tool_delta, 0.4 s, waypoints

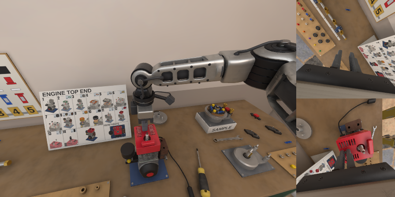R -13 332 304, 0 100 1, 12 1 -99, 8. L -565 227 202, -22 96 20, 60 -3 80, 24. Base. Camera 543, 0 55 83, 100 0 0

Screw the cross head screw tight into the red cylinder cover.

R500500500500500444515 L500500500 B500500500
